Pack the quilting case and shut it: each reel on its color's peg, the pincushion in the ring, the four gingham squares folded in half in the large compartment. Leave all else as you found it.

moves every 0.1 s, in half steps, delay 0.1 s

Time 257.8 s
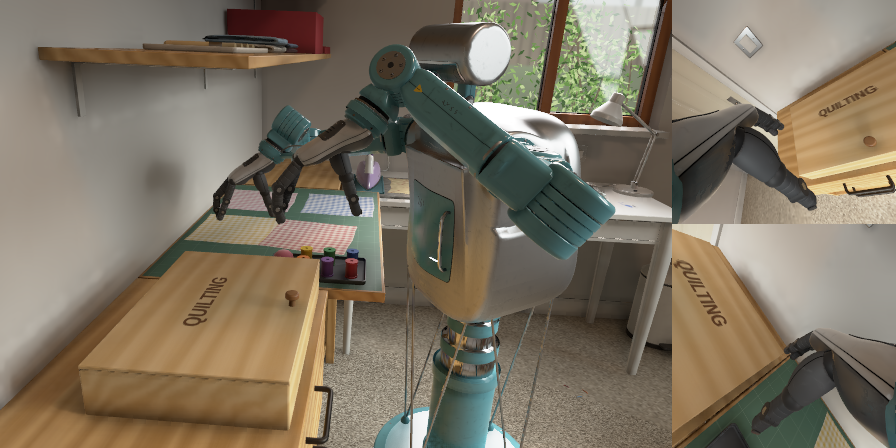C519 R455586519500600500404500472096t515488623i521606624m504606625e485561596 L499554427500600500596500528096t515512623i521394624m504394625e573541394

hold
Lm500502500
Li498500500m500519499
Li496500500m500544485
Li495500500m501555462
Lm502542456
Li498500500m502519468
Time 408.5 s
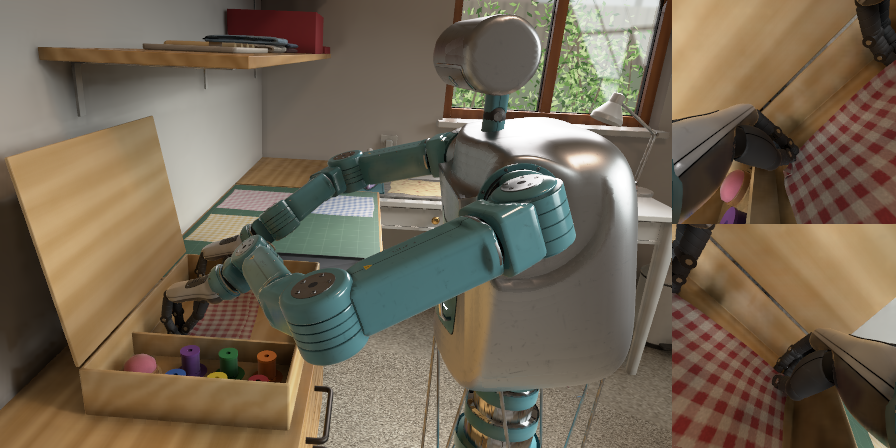C519 R438624501474597501404474505000t516542622i523554624m505552623e514569560 L435624453474597502596526494000t515457624i525453625m506456624e503574384

Rt499482502i501516501m501518502 Lt499520500i500483500m501475503
Rt499485501 Li500482499m500482501
Ri500506500 Lm500490500
R500502500t500493501
Lt500504501
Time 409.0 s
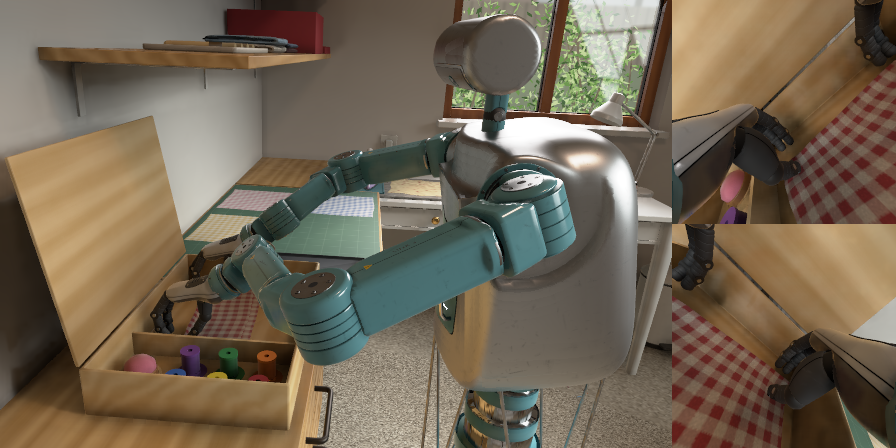C519 R438624501474597501404474505029t515526624i524570626m507571625e514569560 L435624453474597502596526494028t515475624i524432625m506431625e503574384

Rt500494501
Rt500494501
Lt500504501
hold
Rt501494501
Lt501504500
hold
R502500499 L502498499t501505500e497492499
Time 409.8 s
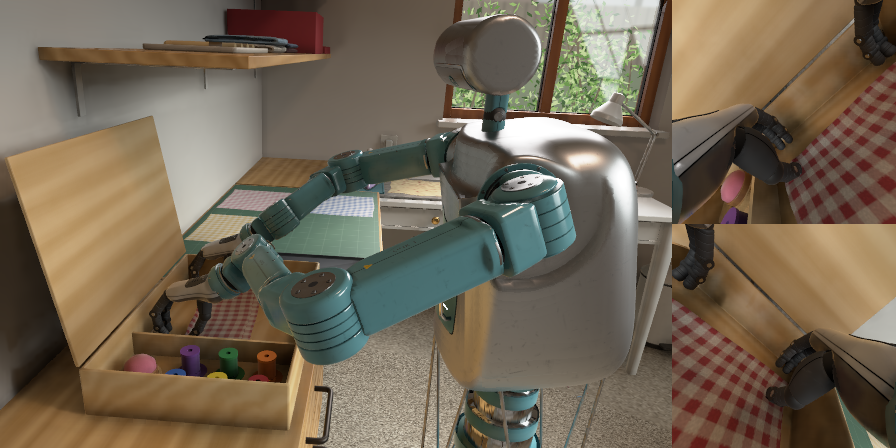C519 R438624501474597501404474506032t515523624i524571625m507571625e514569560 L435624453474597502596526494032t515476624i524430625m507429625e503574384

R502490499 L502488499
R504474500 L503472501
R504458500t499500500 L504458500t500499500
R509448499t499503499e497470511 L511448498t499497500
R518444499t499504499e498466513 L518444499
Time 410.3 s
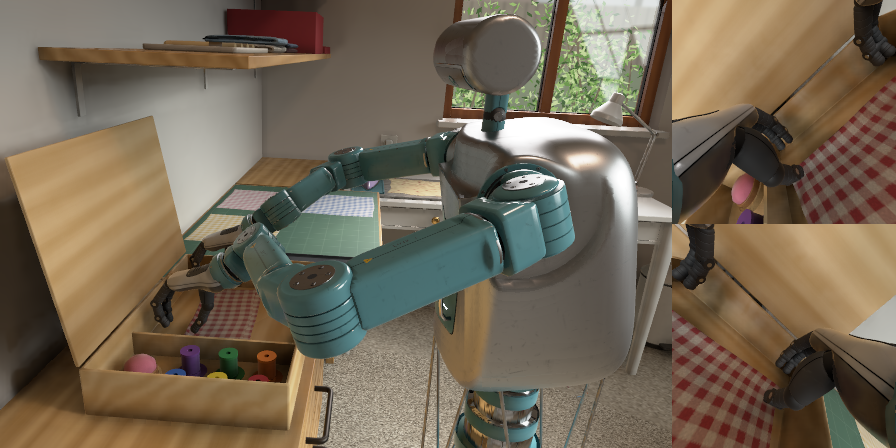C519 R439617501474597501404474505037t515519625i524571625m507571625e513567561 L436617453474597502596526494035t516480624i524429625m507429625e502571383

R528442500e500470516 L527444498
R534444499e503474517 L532444500t500499500
R537446499t500501500e504474514 L536446498
R536446498e503472512 L537444499
R534452499 L534450499
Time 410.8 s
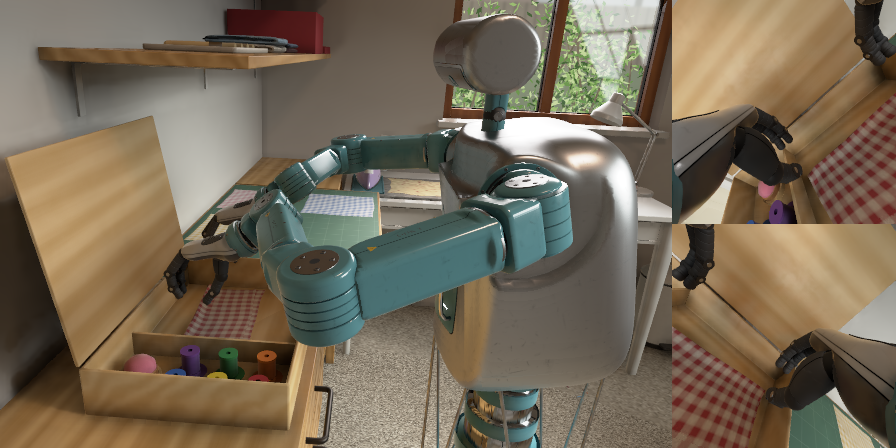C519 R447602500474597501404474505033t515523624i524571625m507571625e514559565 L445602452474597502596526494033t515477624i524429625m507429625e502564379

R528458500 L528458500
R521468499 L521468499
R515478498 L516480500
R509488499 L509490499
L503496501
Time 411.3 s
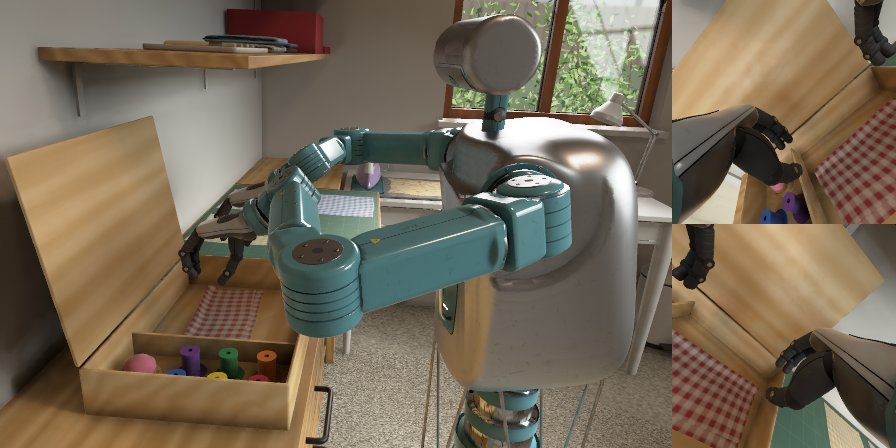C519 R454593500474597501404474505033t515523624i524571625m507571625e515554567 L451593452474597502596526494033t515477624i524429625m507429625e502560377

hold
hold
hold
B500498500
B500493500
B500485500
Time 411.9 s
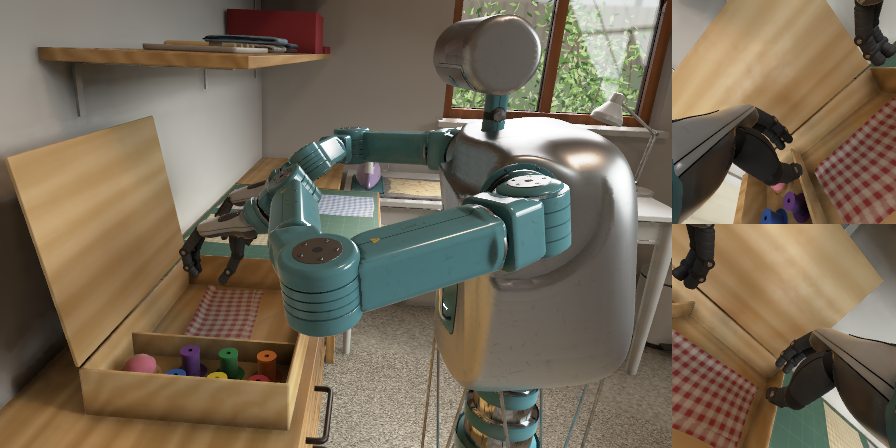C519 R454593500474597502404474505033t515523624i524571625m507571625e515554568 L451593452474597502596526494033t515477624i524429625m507429625e502560378

R499500503 B500478500
B500471500
L500500500 B500464501
B500457501
B500452500
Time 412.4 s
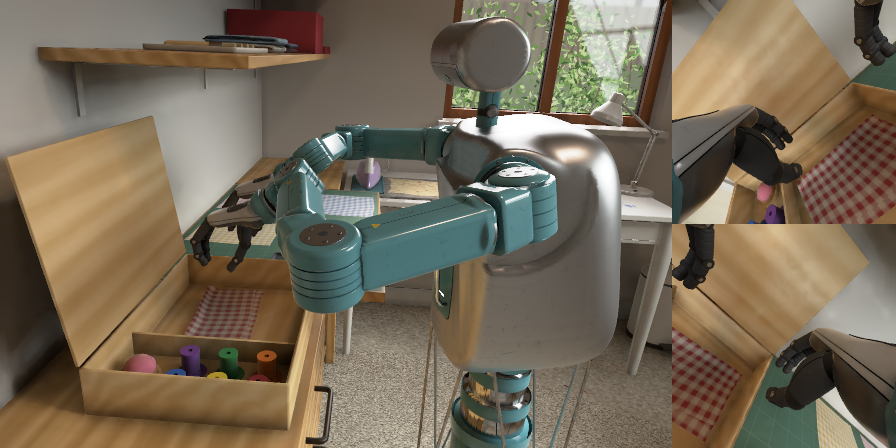C519 R455593516474597502404474505033t515523624i524571625m507571625e515554581 L452593467474597502596526494033t515477624i524429625m507429625e503560391

B500447500
B501443501
B501439501
B500435501
B500433501
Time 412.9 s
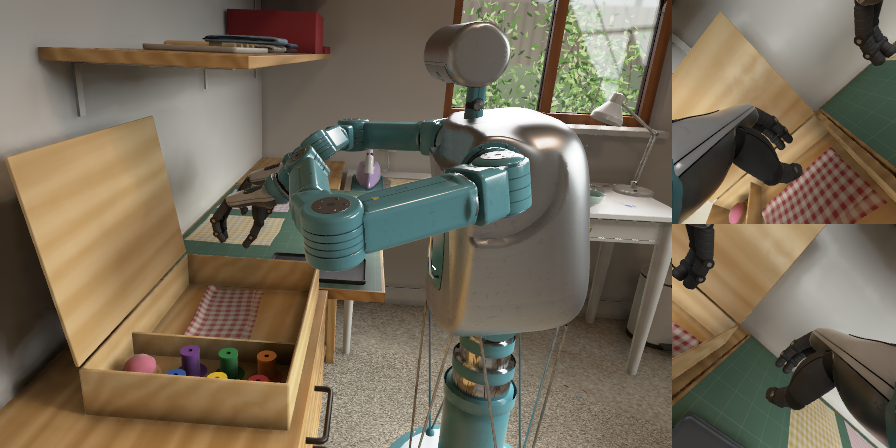C519 R456593547474597501403474505033t515523624i524571625m507571625e517554612 L454593499474597502596526495033t515477624i524429625m507429625e505560422

B500432501
B500431500
B500431500
B500432501
B501434501
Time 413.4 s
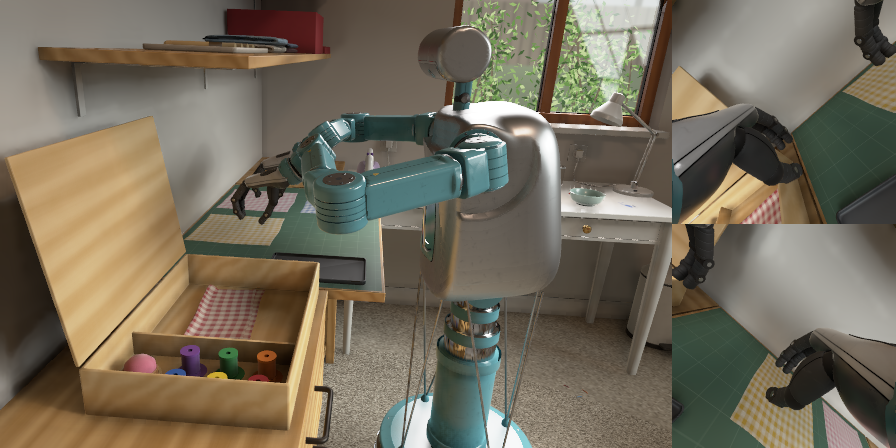C519 R459593586474597501403474505033t515523624i524571625m507571625e519554650 L457593538474597501596526495033t515477624i524429625m507429625e508560460

B501437501
B500440501
B500444500
B500449500
B500454501
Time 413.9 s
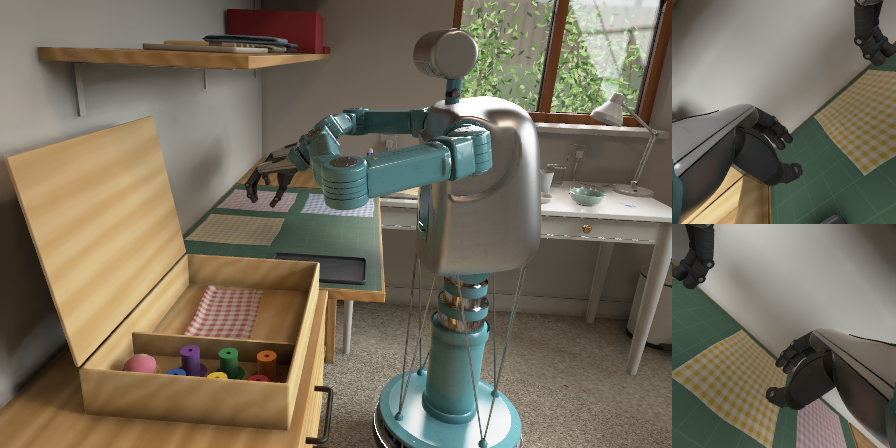C519 R461593620474597501403474505033t515523624i524571625m507571625e521554685 L459593572474597501596526495033t515477624i524429625m507429625e510560495

B500460501
B500466500
B500473500
B500480500
B500488500
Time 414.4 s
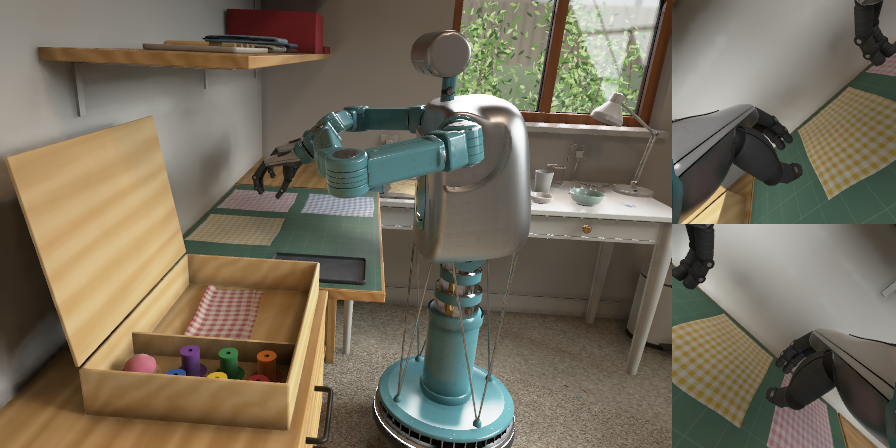C519 R462593639474597501403474504033t515523624i524571625m507571625e522554706 L460593591474597501596526495033t515477624i524429625m507429625e511560516

B500495500
hold
hold
hold
hold
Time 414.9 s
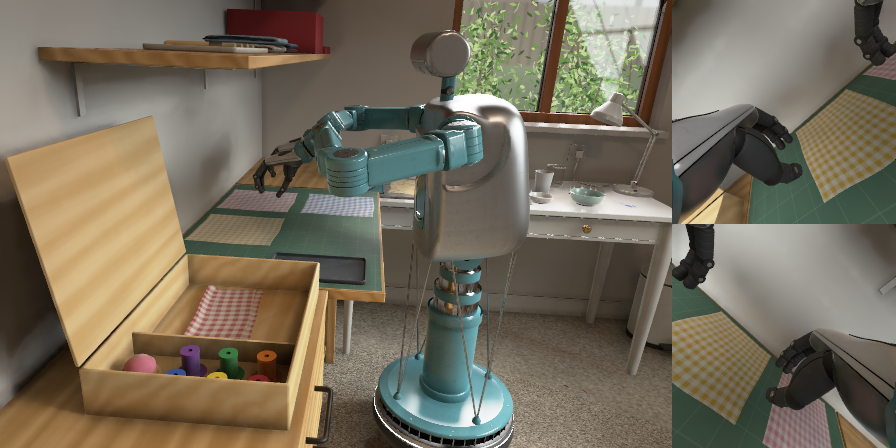C519 R462593641474597501403474504033t515523624i524571625m507571625e522554709 L460593593474597501597526495033t515477624i524429625m507429625e512560519

R493506500499500498500t500494500i500506500m500505500 L493506500499500498500t500505500i500495500m500495500
R483512498500500496500t500492500i500508500m500507500 L483514498500500496500t500507500i500492500m500492500
R472522500500500493500 L472522500500500493500t500507500
R464530498499502491500i500503500 L461528500499502491500
R457536498498502489500 L453534500499502491500
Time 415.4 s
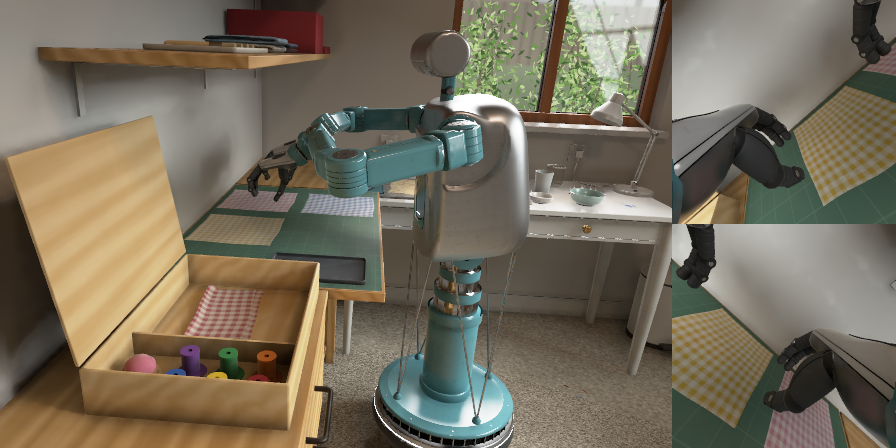C519 R458596641478598501403478505047t515516624i524578625m507577625e522555708 L456596593478598501597522495047t515484624i524422625m507422625e511561520

R452538498500502488500m500501500 L451538499500502488500
R450540497500500488500 L448540498500502488500
R450540497498500489500 L448540498500500488500
R451540499498502489500e485506462 L448540498500500488500
R451540499500502488500 L448540498500502488500
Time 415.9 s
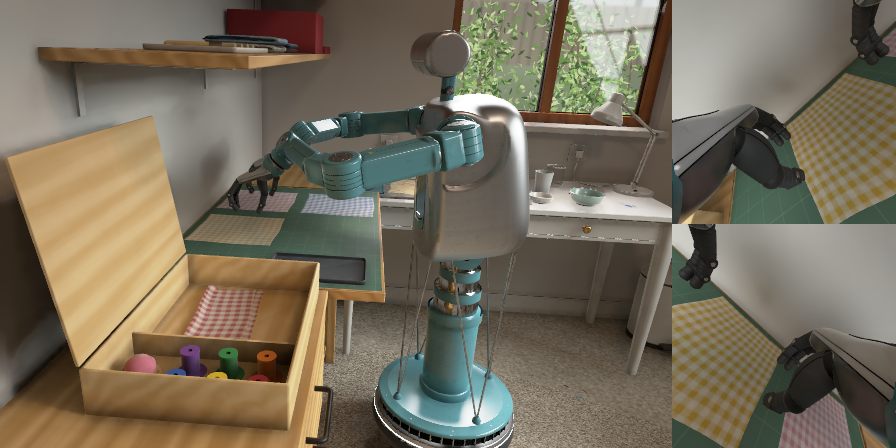C519 R445607640490599500401490506048t515515624i524578625m507579625e518559700 L442607593490599501599510494048t515485624i524422625m507422625e509564526

R450538497500502488500 L448540498498502489500
R454542497499502491500 L451540499499502491500e489500544
R462546499499500494500 L461546500500500493500
R474550499500500496500 L472548500500500496500
R486546499 L486548499
